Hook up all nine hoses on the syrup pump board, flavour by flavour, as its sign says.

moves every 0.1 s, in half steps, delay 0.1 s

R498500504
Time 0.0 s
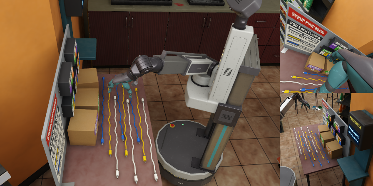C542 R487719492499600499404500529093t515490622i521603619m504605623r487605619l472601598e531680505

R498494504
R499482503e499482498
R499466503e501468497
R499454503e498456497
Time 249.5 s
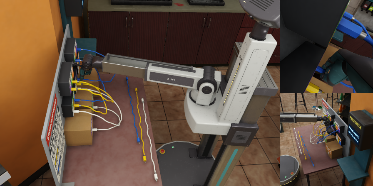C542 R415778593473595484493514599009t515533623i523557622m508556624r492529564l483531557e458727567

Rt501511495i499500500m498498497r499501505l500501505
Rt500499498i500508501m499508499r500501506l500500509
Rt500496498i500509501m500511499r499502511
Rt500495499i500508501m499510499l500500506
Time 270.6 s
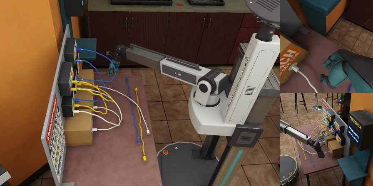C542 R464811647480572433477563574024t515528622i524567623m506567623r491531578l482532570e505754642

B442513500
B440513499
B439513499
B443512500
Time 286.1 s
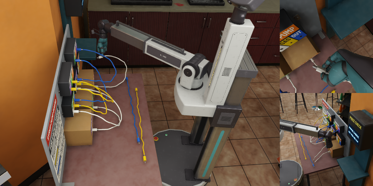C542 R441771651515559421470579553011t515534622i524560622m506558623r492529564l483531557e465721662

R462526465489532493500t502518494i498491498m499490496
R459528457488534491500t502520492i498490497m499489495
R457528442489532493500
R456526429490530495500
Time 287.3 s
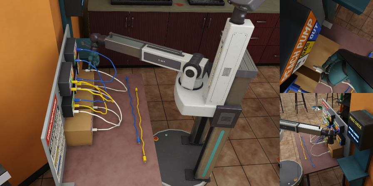C542 R424780623486547413499588548010t515534622i524560622m506559623r492529564l483531557e457732641

hold
hold
hold
hold
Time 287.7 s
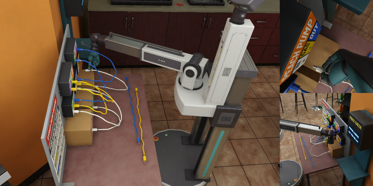C542 R424780623486547413499588548011t515534622i524560622m506559624r492529564l483531557e457732641

hold
hold
hold
hold
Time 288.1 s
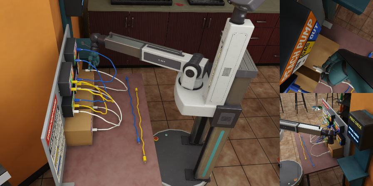C542 R424780623486547413499588548011t515534622i524560622m506559624r492529564l483531557e457732641

hold
hold
hold
hold
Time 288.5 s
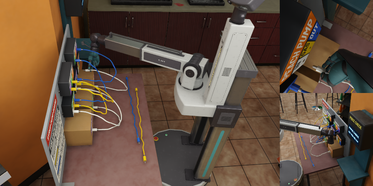C542 R424780623486547413499588548011t515534622i524560622m506559624r492529564l483531557e457732641

hold
R487500498499502498500
R475498497501506497500
R467498497502506499500
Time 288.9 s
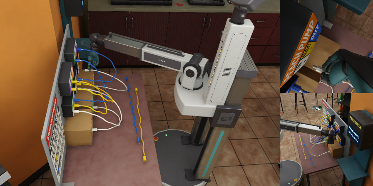C542 R422780623485547413501588547011t515534622i524560622m506559624r492529564l483531557e456732641

R467498497500506500500
R471498499500506500500
R478498499
R483500499
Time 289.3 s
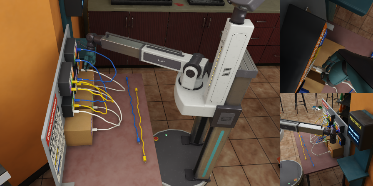C542 R416779622482547414503588548011t515534622i524560622m506559624r492529564l483531557e451731640

R487500498
R492500498
Rt502516494m499490496
R494500499t503517493i498491498m499489495
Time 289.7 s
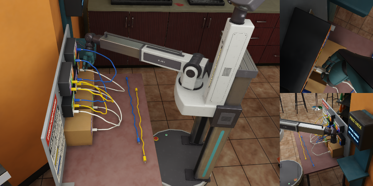C542 R414779622482547414503588548010t514534622i524560622m506559624r492529564l483531557e448731640

Rt503519493
Rt504523491i498489497m500487494
R489500497t506533483i497483494m499481490
R482500494t506535481i497482493m499480489
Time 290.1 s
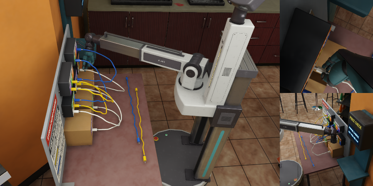C542 R413779622482547414503588548009t514535622i524559622m507559624r492529564l483531557e448731640

R480502494
R478502490t506535481i496482493
R475502490
R475502490
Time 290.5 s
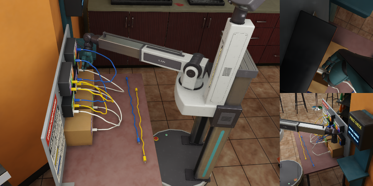C542 R411779622482547414503588548008t511535622i523558622m505559624r492529564l483531557e445731640

R479504489
hold
hold
hold
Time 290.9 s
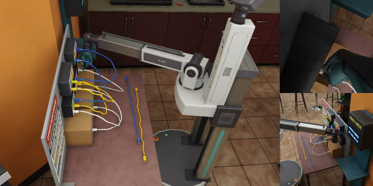C542 R411779622482548414504588548008t510535622i522558622m504559624r492529564l483531557e444731640

hold
R489502493t509533483i498483494m501480490
R495502496t508530485i499485495m501482491
R502504499t508528487i499486496m501483492
R506502501t507526488i499487496m502484492
R506502501m503484493
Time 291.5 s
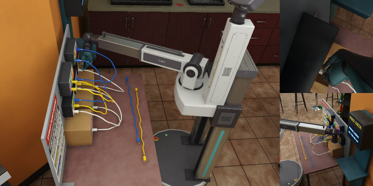C542 R411779622482547414503588548008t511535622i524557622m504558624r492529564l483531557e445731640

Rt506526489
Rt505524491i497490497m500486494
Rt504526489i497489496m498485493
Rt504527489
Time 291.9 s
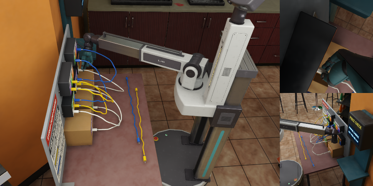C542 R411780622482547414503588548009t514534623i524556622m506557624r492529564l483531557e446731640

hold
Rt504524490i498491497m499487494r499500500l500500502
Rt503513495i499499500m500496497r499501504
Rt502500498i500507501m501506498r499501506l500500508
Rt502495499i500509501m501509499r499502512l500501512
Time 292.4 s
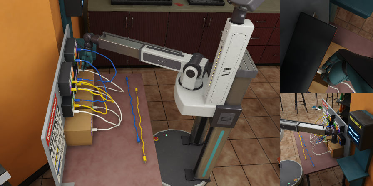C542 R411780622481547414503588548009t513533623i523557622m505558624r492529566l483531558e446731640

Rt502495499i500510501m501509499
Rt501495500i500506500r500502506
Rt500498500i500502500m500502500
Rl500501502
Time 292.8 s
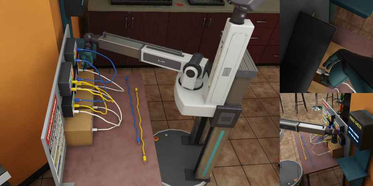C542 R412780622482547414503588548025t515528622i523567623m507567622r491531578l482531569e446731640

Rt500501500m500499500
Rm500499500
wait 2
R504496514500504500500
R514492534501506502500
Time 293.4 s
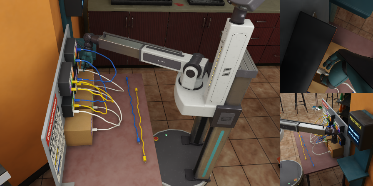C542 R412779623481547414503588548023t515529622i523567623m506567623r491532578l482532570e447731641

R526486561501510502500
R539482582501514502500
R550486589503520498500
R558490586506528494500
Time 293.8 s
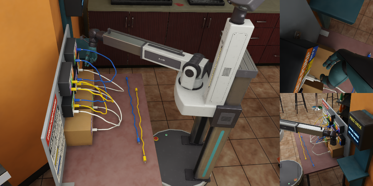C542 R418776637473548416506587548023t515529622i523567623m506566623r491532578l482532570e453729650

R561494575508532490500
R560498562509534488500
R559502550510534486500
R559504541512534485500
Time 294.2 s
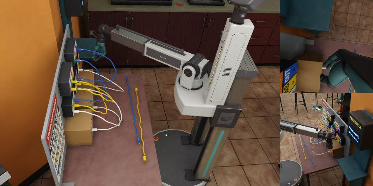C542 R433776655456556430527583549023t515529622i523567623m506566623r491532578l482532570e470725659

R563508534511534484500
R566510527509534485500
R570514518509534485500
R575516510508532483500
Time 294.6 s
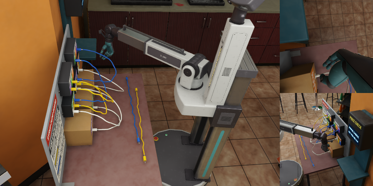C542 R448778662446566448549575545023t515529622i523567623m506566623r491532578l482532570e483725657

R575520500510532482500
R576524490510532482500
R577526480510532482500
R576528471511532479500
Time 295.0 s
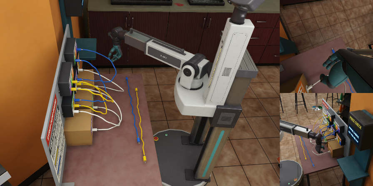C542 R463783662444575464565566536023t515529622i523567623m506566623r491532578l482532570e492726652

R576530462512530478500
R576532455512530478500
R573534447512528478500
R572536441514526477500
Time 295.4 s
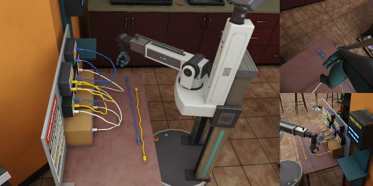C542 R482791652451586486583551523023t515529622i523567623m506566623r491532578l482532570e504732634

R569538436517524475500
R565542431518522472500
R563544428518520472500
R560548425521518473500
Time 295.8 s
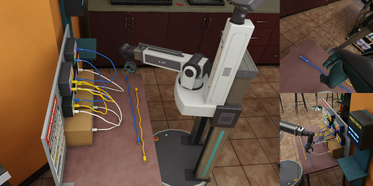C542 R498800639467594506594532513023t515529622i523567623m506566623r491532578l482532570e510741616

R552552428523514472500
R547554431524510471500
R539560438521504470500
R532564449518502472500
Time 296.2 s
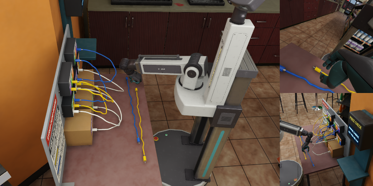C542 R510812624488596526599510509023t515529622i523567623m506566623r491532578l482532570e511755597

R520558471509502480500
R508542490500500488500
R499522498
hold
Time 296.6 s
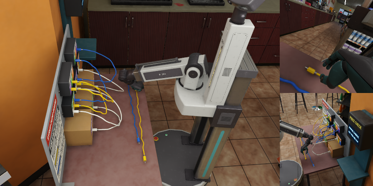C542 R513822621498595530600500509023t515529622i523567623m506566623r491532578l482532570e509765593

hold
hold
R497504511499500498500
R498508523
R495512534
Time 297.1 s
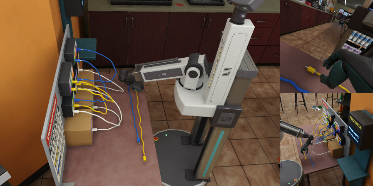C542 R513822621498596529600499509023t515529622i523567623m506566623r491532578l482532570e508765594

R494518536497502499500
R495524526
R498526515
R499526506
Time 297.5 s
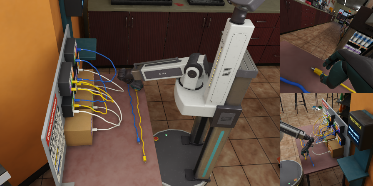C542 R512826628499596528600499508023t515529622i523567623m506566623r491532578l482532570e507769600

R498524501
R498522501
R500518500
R500512500
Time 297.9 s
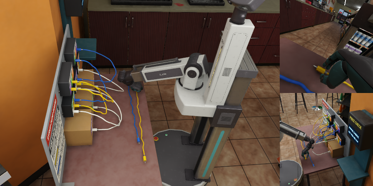C542 R512832629499596528600499508023t515529622i523567623m506566623r491532578l482532570e506774601

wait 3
R498504501
hold
Rm500501501
hold
hold
Rt500503500i500495499m500498500
Rt500504500i500494499m500496500
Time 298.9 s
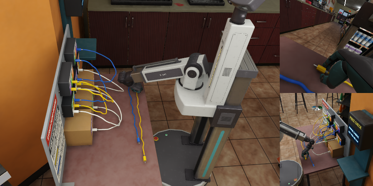C542 R513833629499596528600499508023t515529622i523567623m507566622r491532578l482532570e506775601

Rt500504500
Rt500504500m500496500
Rt500499500i500501500m500496500
Ri500503500m500496500
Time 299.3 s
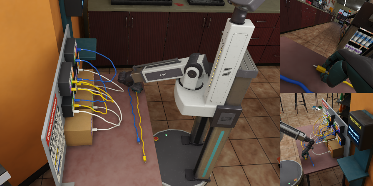C542 R513833629499596528600499508016t515532622i523562622m507563623r491532578l482532570e506775601

Rm499496500
Ri500503500m499496500
Ri500503500m499495500
R496504500i500503500
